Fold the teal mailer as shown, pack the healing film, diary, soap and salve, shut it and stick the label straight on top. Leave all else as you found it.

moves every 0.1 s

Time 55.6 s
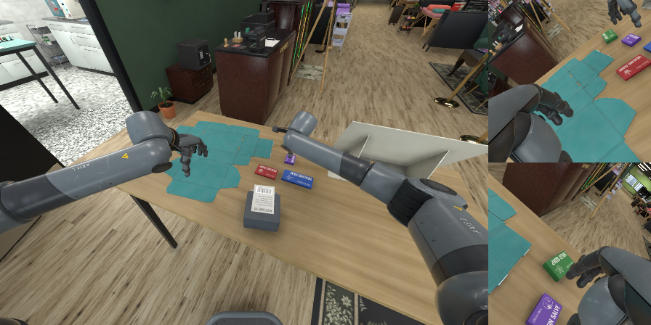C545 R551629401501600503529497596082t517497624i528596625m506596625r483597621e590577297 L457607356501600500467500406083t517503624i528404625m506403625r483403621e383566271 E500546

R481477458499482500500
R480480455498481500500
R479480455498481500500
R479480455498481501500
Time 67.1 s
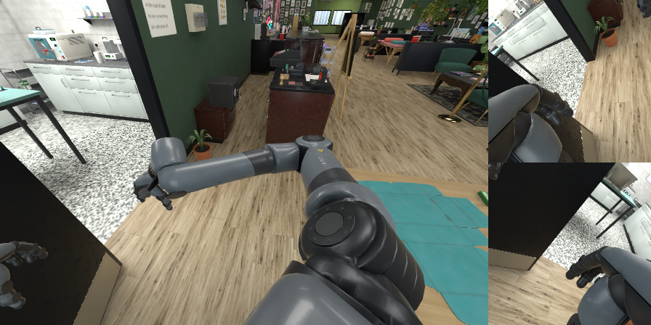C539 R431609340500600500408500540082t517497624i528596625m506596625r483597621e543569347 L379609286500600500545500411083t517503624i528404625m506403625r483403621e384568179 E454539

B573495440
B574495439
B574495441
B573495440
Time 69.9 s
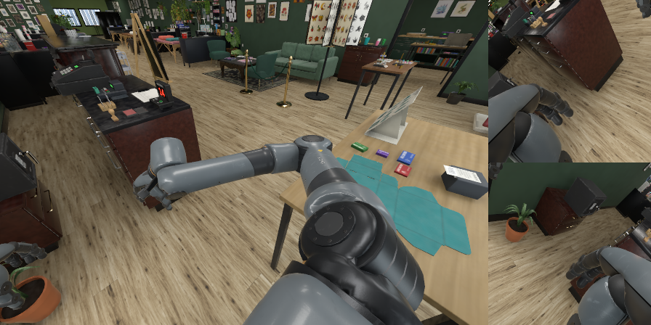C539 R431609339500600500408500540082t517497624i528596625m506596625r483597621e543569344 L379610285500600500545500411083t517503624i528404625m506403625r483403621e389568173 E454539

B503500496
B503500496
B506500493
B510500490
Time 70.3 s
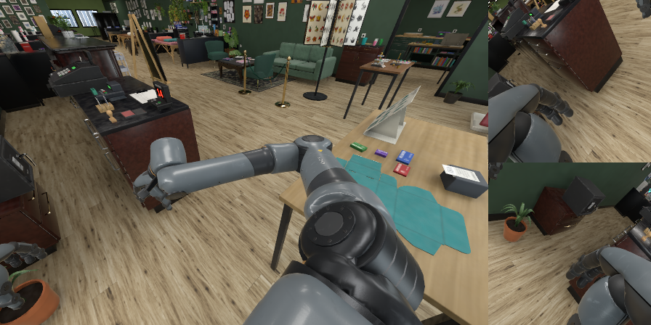C539 R430609340500600500408500540082t517497624i528596625m506596625r483597621e543569345 L379609285500600500545500411083t517503624i528404625m506403625r483403621e387568174 E454539

B514500487
B519500485
B524500482
B528500480
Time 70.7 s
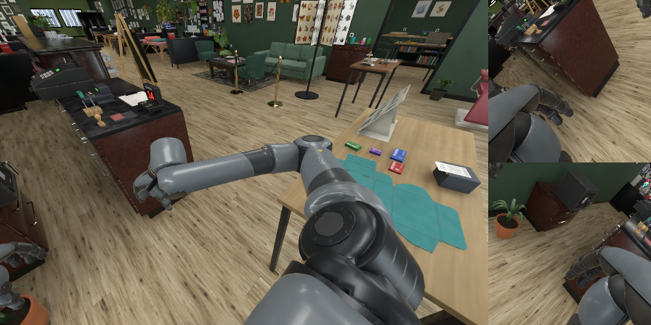C539 R430609340500600500408500540082t517497624i528596625m506596625r483597621e543569345 L379609285500600500545500411083t517503624i528404625m506403625r483403621e388568173 E454539

R500501501 B532499476
B536499472
L500501502 B540499469
B544499467
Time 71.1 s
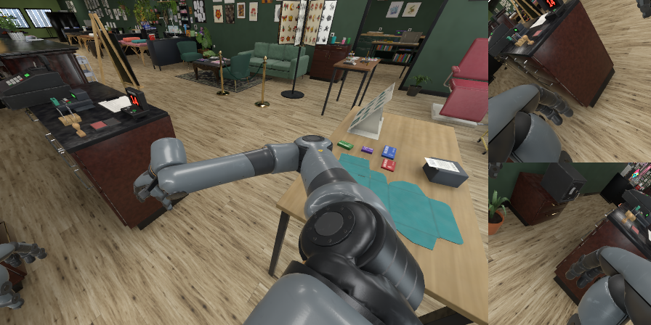C539 R431609340500600500408500540082t517497624i528596625m506596625r483597621e543569346 L379609285500600500545500411083t517503624i528404625m506403625r483403621e386568176 E454539

L500500501 B547499463
R500500501 B550498460
B554498456
B557498454
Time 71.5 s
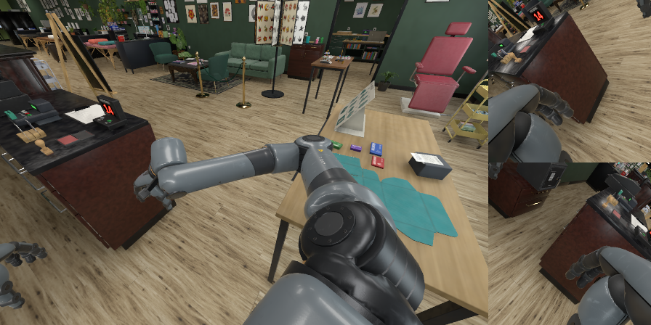C539 R431609340500600500408500540082t517497624i528596625m506596625r483597621e543569345 L379609286500600500545500411083t517503624i528404625m506403625r483403621e388568173 E454539

B560497453
B562497449
B564497448
L501500501 B566497448
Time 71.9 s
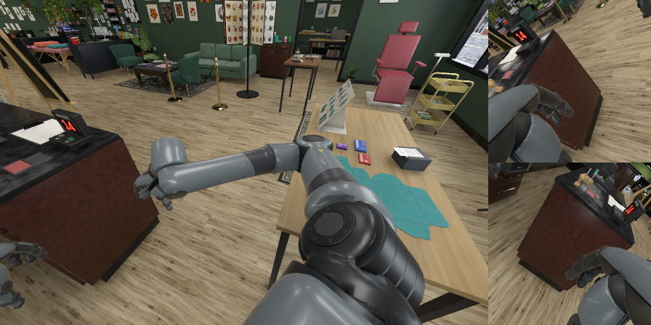C539 R431609340500600500408500540082t517497624i528596625m506596625r483597621e543569345 L379609285500600500545500411083t517503624i528404625m506403625r483403621e389568173 E454539

B568496446
B570496444
B572496444
B573496443
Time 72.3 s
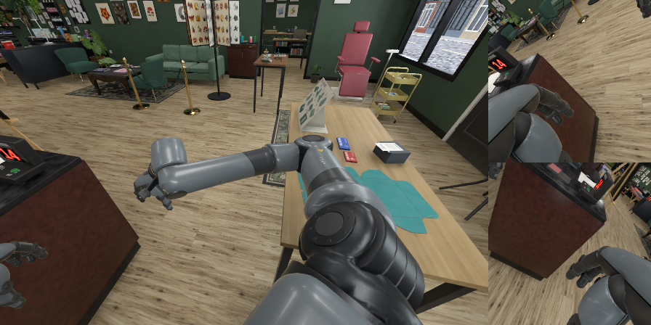C539 R431609340500600500408500540082t517497624i528596625m506596625r483597621e543569345 L379609286500600500545500411083t517503624i528404625m506403625r483403621e388568173 E454539

B573496442
B574496441
B575496441
B574495441
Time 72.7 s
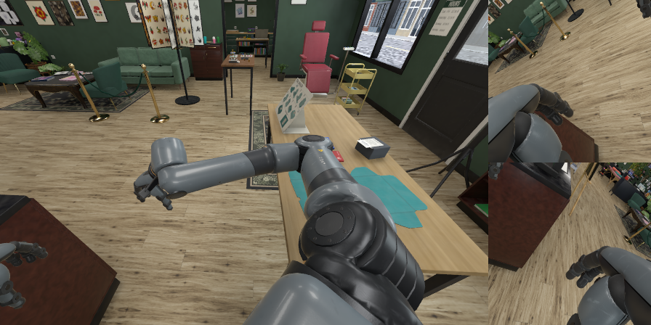C539 R431609340500600500408500540082t517497624i528596625m506596625r483597621e543569345 L379609286500600500545500411083t517503624i528404625m506403625r483403621e389568173 E454539

B573495441
B573496443
B572496445
B571496444
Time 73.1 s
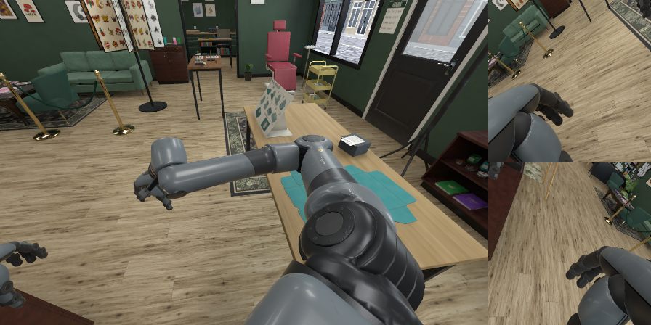C539 R431609340500600500408500540082t517497624i528596625m506596625r483597621e543569344 L379610285500600500545500411083t517503624i528404625m506403625r483403621e388568173 E454539

B570496444
B568496448
B567496449
B564496451
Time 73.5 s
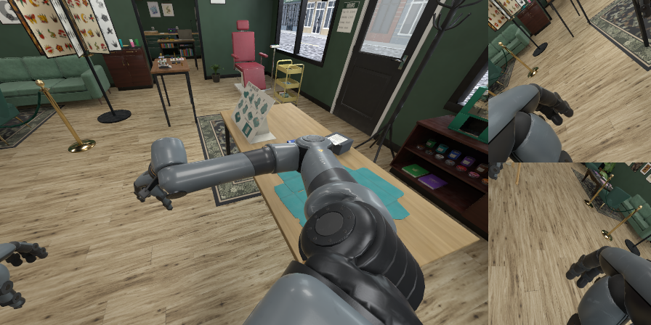C539 R431610340500600500408500540082t517497624i528596625m506596625r483597621e544569344 L379610285500600500545500411083t517503624i528404625m506403625r483403621e389568173 E454539

B562497453
B559497456
B556497458
B553498460
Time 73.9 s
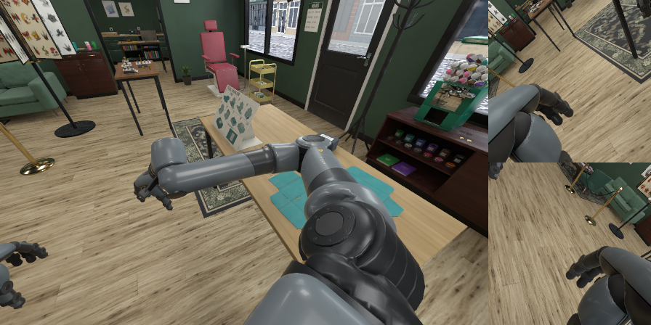C539 R431610340500600500408500540082t517497624i528596625m506596625r483597621e544569344 L379610285500600500545500411083t517503624i528404625m506403625r483403621e389568173 E454539

B550498464
B546498466
B543498468
L501499499 B539499473
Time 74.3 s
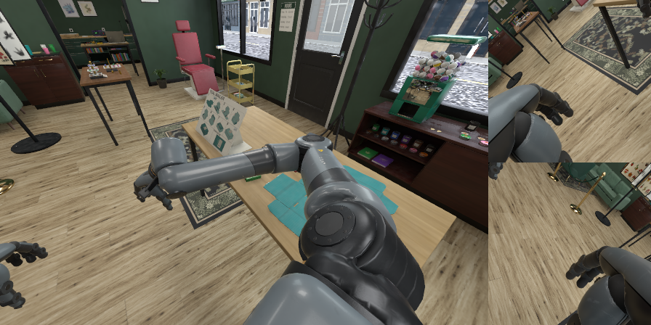C539 R431610340500600500408500540082t517497624i528596625m506596625r483597621e544569345 L379610285500600500545500411083t517503624i528404625m506403625r483403621e386568176 E454539

B535499476
B531499478
R500499498 B527499481
L500499499 B523500486
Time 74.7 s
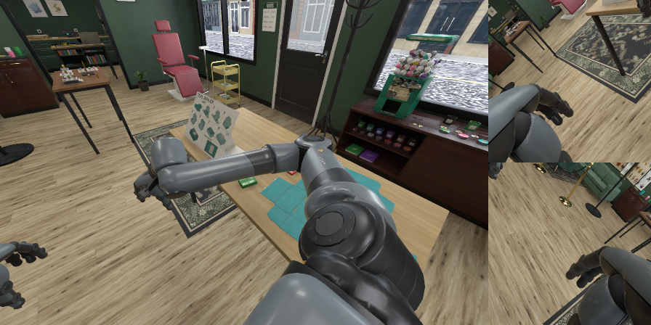C539 R431610340500600500408500540082t517497624i528596625m506596625r483597621e543569344 L379610285500600500545500411083t517503624i528404625m506403625r483403621e389568173 E454539

L500499498 B519500489
B514500491
B510500493
B505500495
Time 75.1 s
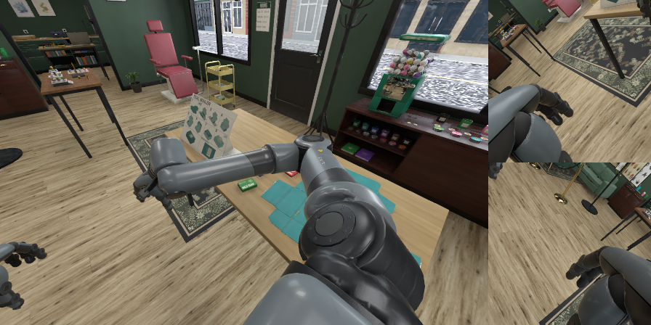C539 R431610339500600500408500540082t517497624i528596625m506596625r483597621e543569344 L379610285500600500545500411083t517503624i528404625m506403625r483403621e389568173 E454539

hold
hold
hold
hold
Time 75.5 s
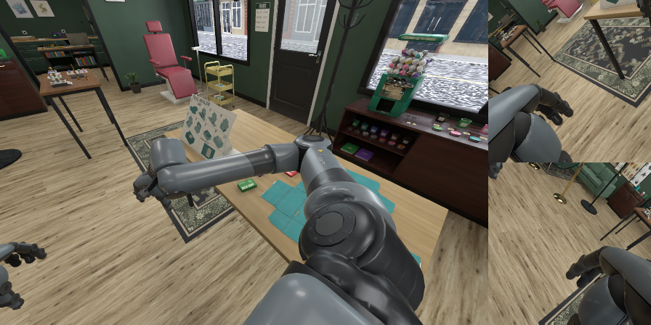C539 R430609340500600500408500540082t517497624i528596625m506596625r483597621e543569345 L379609285500600500545500411083t517503624i528404625m506403625r483403621e388568173 E454539

hold
hold
hold
hold
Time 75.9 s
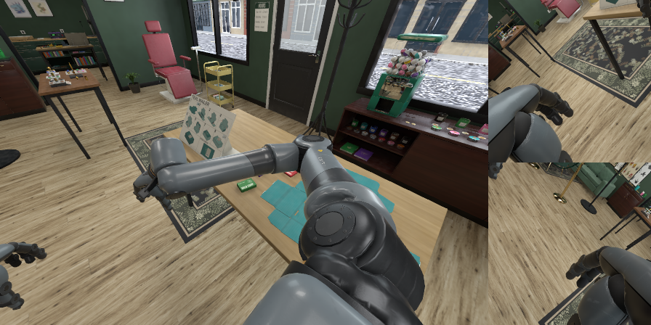C539 R431609340500600500408500540082t517497624i528596625m506596625r483597621e543569344 L379609285500600500545500411083t517503624i528404625m506403625r483403621e388568173 E454539

hold
hold
E507502
E529508
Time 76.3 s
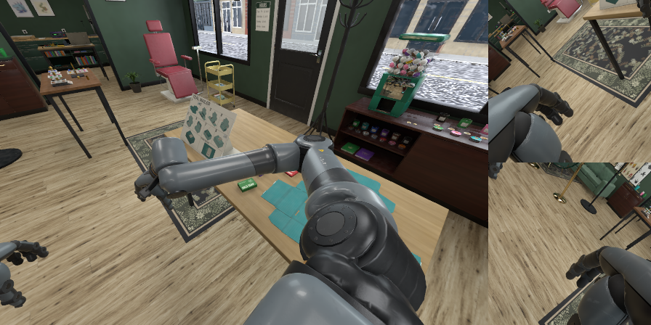C539 R432609341500600500409500541082t517497624i528596625m506596625r483597621e545569344 L380609287500600500543500410083t517503624i528404625m506403625r483403621e388568174 E455539

E561517
E593526
E612532
E615533
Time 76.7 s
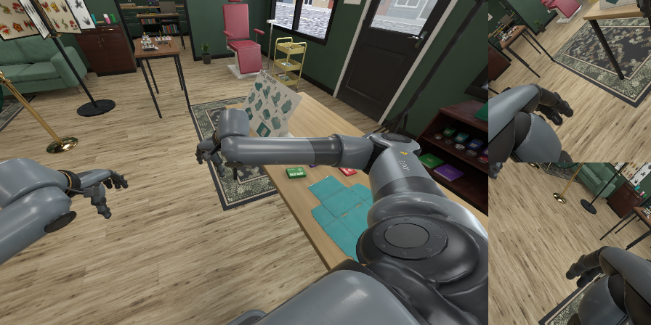C545 R480607359500600500431500573082t517497624i528596625m506596625r483597621e585567320 L411607330500600500506500400083t517503624i528404625m506403625r483403621e376566223 E477546

E598528
E567519
hold
hold
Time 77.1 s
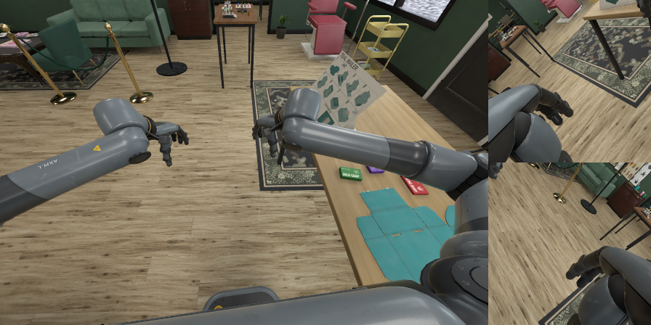C550 R518605361500600500455500589082t517497624i528596625m506596625r483597621e607565293 L443605352500600500477500403083t517503624i528404625m506403625r483403621e379564260 E494550

hold
hold
hold
hold
L501490500
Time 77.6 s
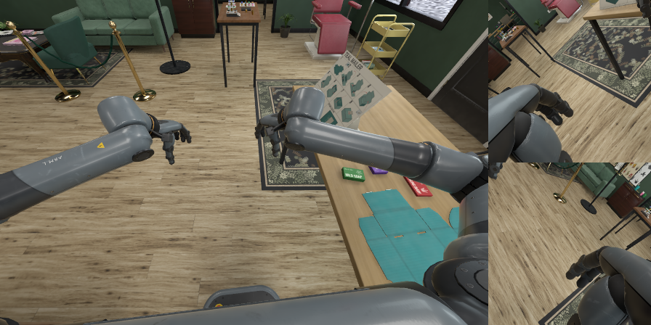C550 R519605361500600500455500590082t517497624i528596625m506596625r483597621e608565292 L444605353500600500477500403083t517503624i528404625m506403625r483403621e379564261 E494550

L503478500
L505464501
L507455501
L507450501
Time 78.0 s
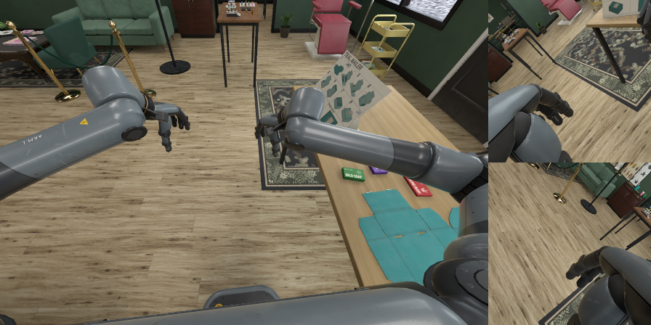C550 R519605361500600500456500590082t517497624i528596625m506596625r483597621e608565292 L447588353500600500477500403083t517503624i528404625m506403625r483403621e380559264 E494550

L507452501
L505461501
L504473500
L502486500
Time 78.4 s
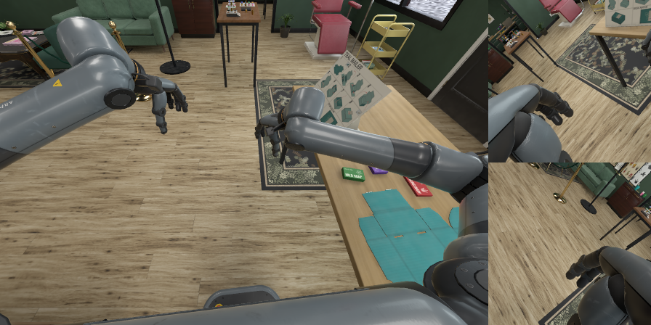C550 R519605361500600500456500590082t517497624i528596625m506596625r483597621e608565292 L449573353500600500476500403083t517503624i528404625m506403625r483403621e381554269 E494550

L501495500
hold
hold
hold
B506500500
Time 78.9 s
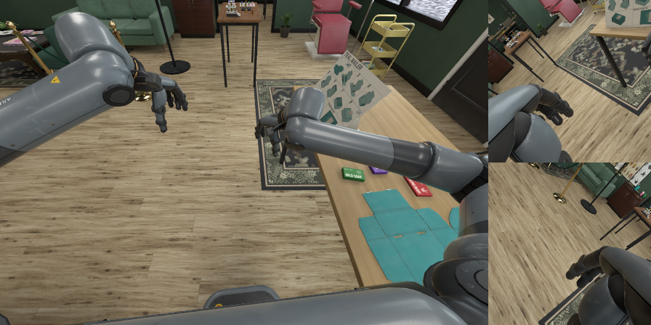C550 R519605361500600500455500590082t517497624i528596625m506596625r483597621e608565292 L449573353500600500476500403083t517503624i528404625m506403625r483403621e381553269 E494550

B517500500
B528500501
B538500503
B548500503
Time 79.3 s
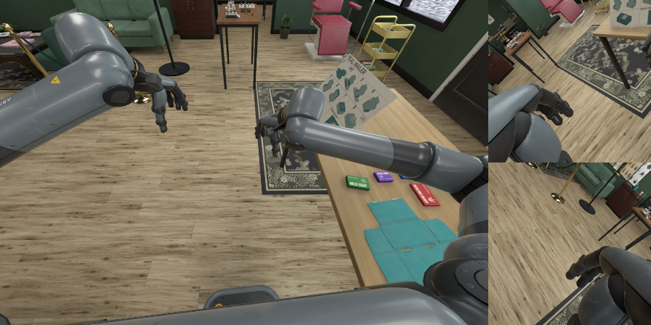C550 R519605361500600500456500590082t517497624i528596625m506596625r483597621e608565290 L449573353500600500476500403083t517503624i528404625m506403625r483403621e382553267 E494550

B556500503
B561500502
B563500502
B564501502
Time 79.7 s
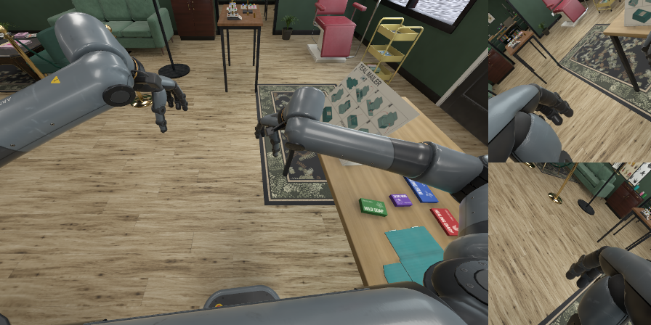C550 R519605361500600500456500590082t517497624i528596625m506596625r483597621e608565292 L449573353500600500476500403083t517503624i528404625m506403625r483403621e381553269 E494550

B563501502
B559500500
B553500498
B545500499
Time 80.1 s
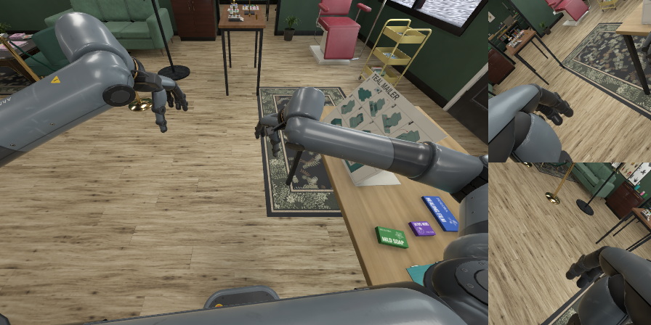C550 R519606361500600500455500590082t517497624i528596625m506596625r483597621e608565289 L449573353500600499476500403083t517503624i528404625m506403625r483403621e382553266 E494550

B536500501
B525500500
B513500500
B504500498
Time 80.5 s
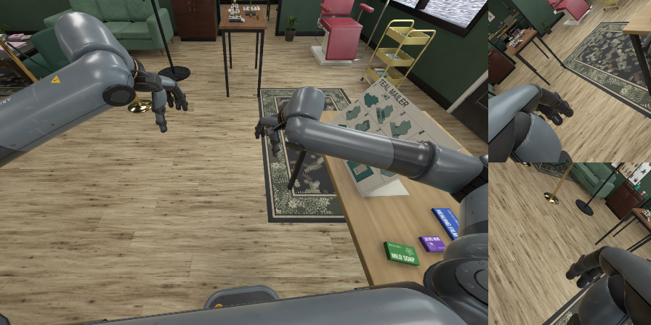C550 R519606361500600499455501590082t517497624i528596625m506596625r483597621e608565291 L449573353500600499476499403083t517503624i528404625m506403625r483403621e382553268 E494550

B500500494
B501500488
B503500482
B504500477
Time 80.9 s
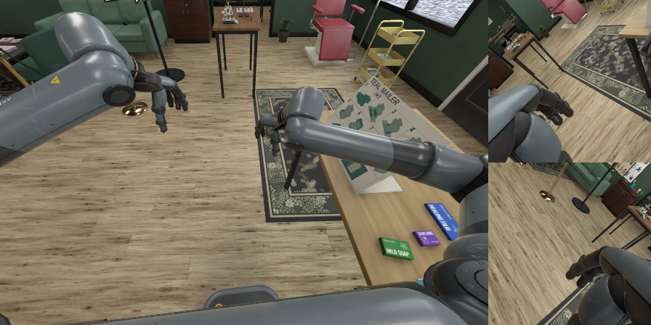C550 R519605361500600500456500590082t517497624i528596625m506596625r483597621e607565293 L449573353500600500476500403083t517503624i528404625m506403625r483403621e381553268 E494550

B504500472
R501500499 L501500500 B505500467
B506500462
B507500458
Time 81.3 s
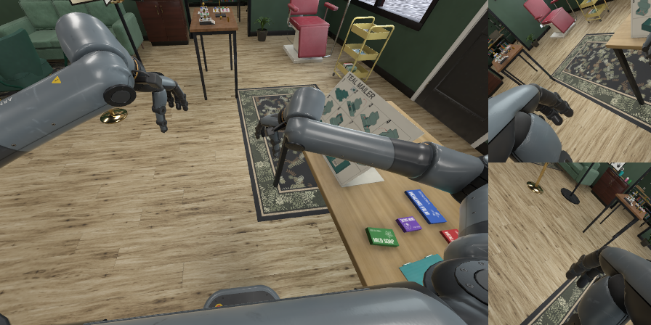C550 R519605361500600500456500590082t517497624i528596625m506596625r483597621e607565294 L449573353500600500476500403083t517503624i528404625m506403625r483403621e381553267 E494550

R501500501 B508500454
B509500449
B510500444
B510500440
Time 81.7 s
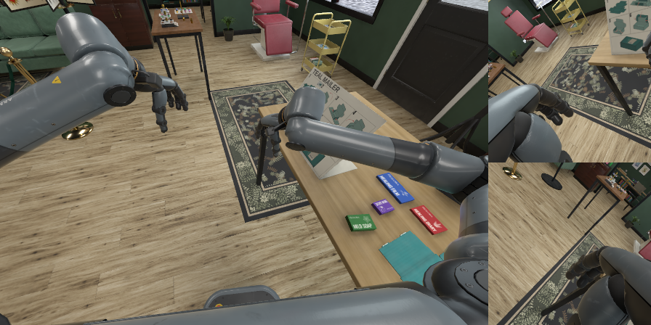C550 R519605361500600500456500590082t517497624i528596625m506596625r483597621e607565294 L449573353500600500476500403083t517503624i528404625m506403625r483403621e381553266 E494550

B511500436
R501500500 B512499433
L501500500 B512499429
B512499426
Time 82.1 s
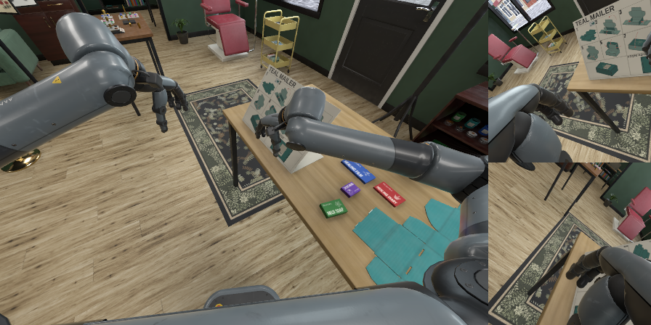C550 R519605361500600500455500590082t517497624i528596625m506596625r483597621e606565294 L450573353500600500476500403083t517503624i528404625m506403625r483403621e381553265 E494550

B513499423
L501499499 B514499420
B514499419
R501500500 B514499417
